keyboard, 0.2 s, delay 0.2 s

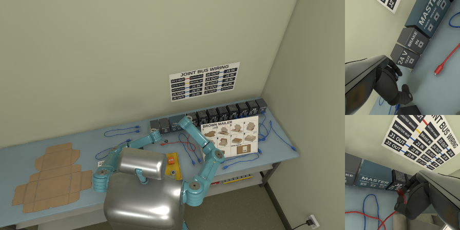R 42 1293 940, -4 100 5, 35 -3 94, 3, tips 18 34 107, 18 58 108, 6 45 63. L -223 1388 899, -29 96 -2, 7 0 -100, 16, tips 17 -25 106, 17 -69 108, 6 -44 75. Base. Camera 1492, -4 78 63, 100 5 0

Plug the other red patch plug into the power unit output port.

R> x3 L> d18 f16 w2 q2 j1
